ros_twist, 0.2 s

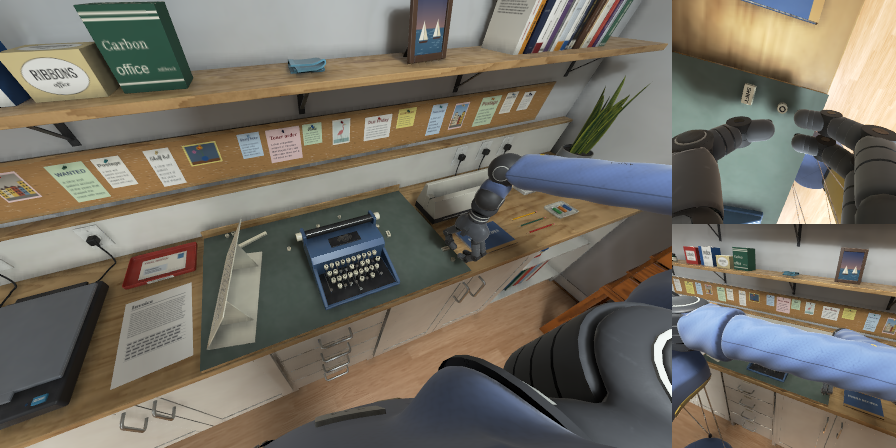R 501 -665 79, 0 1 -100, -98 -21 0, 19, tips 0 -22 159, 15 20 160, -15 20 160. Base. Head -20 45. Camera 130 -38 799, 66 -24 -71, -34 -94 -1

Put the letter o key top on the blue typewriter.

twist: {linear: {x: 0.005, y: -0.006, z: -0.001}, angular: {x: -0.01, y: 0.01, z: -1.78}}
gripper: {position: 0.020}
thumb: {thumb_x: 0.000, thumb_y: 0.000, thumb_z: 0.000}
index: {index_x: 0.000, index_y: 0.000, index_z: 0.000}
middle: {middle_x: 0.000, middle_y: 0.000, middle_z: 0.000}
cmd_vel: {linear: {x: 0.000, y: 0.000}, angular: {z: 0.00}}
head: {pan: 0.00, tilt: 0.00}
